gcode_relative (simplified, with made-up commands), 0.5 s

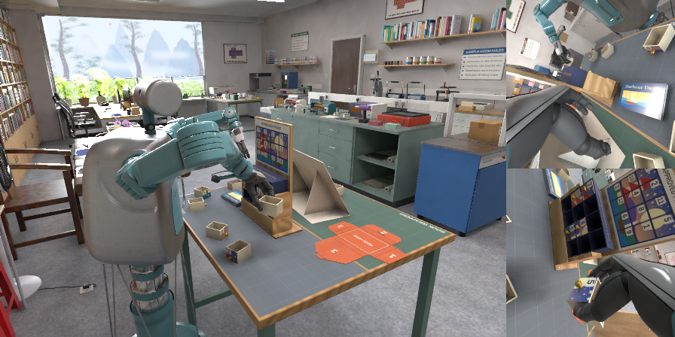R 447 -143 191, 32 -24 -92, 60 80 0, 48, tips 16 14 124, 21 77 125, 4 77 125. L 448 423 213, 35 1 -94, -1 100 0, 68, tips 15 -5 124, 21 -88 125, 4 -88 125. Base. Camera 278 -1113 628, 13 94 -30, 99 -14 -3

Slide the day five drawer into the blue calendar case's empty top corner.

T1 G91 G1 X-26.7 Y48.9 Z8.8 A-2.2 B-3.1 C32.7 S33.2
T1 M100 (thumb) -0.3 1.0 -0.1
T2 G91 G1 X0.0 Y0.0 Z0.0 A0.0 B0.0 C0.0 S69.1
